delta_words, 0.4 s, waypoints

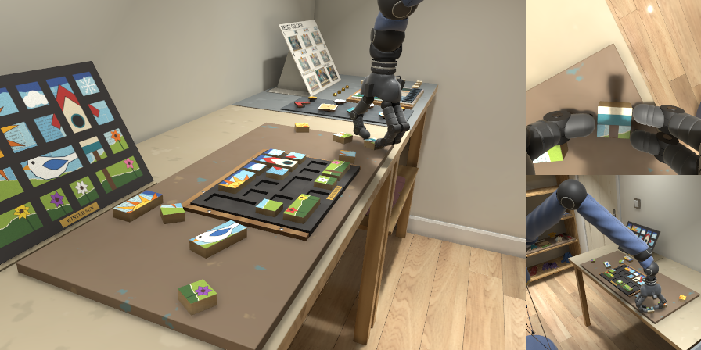R 296 357 1129, 0 100 0, 56 0 -83, 37, tips 0 -31 159, 15 29 160, -15 29 161. Base. Camera 1190, 1 38 93, 100 -3 0

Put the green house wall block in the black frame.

R right 0 close 12t500505500i500495500m500495500 B500500500
